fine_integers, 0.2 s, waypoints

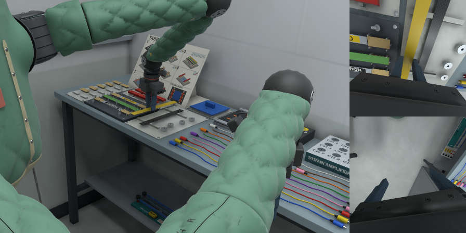R 721 -6 1072, 0 0 -100, 0 100 0, 110. L 271 851 874, 0 0 -100, 81 -59 0, 24. Base. Camera 636 -672 1500, -15 91 -39, 98 19 5
72132,-615,107224,0,-31397,9,11000,27082,85071,87381,27987,14224,-8,2406,0,0,0

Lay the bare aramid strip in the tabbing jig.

72123,-642,107228,-3,-31408,-18,11000,20849,91000,91381,31052,4698,9,1820,4,-6,-4
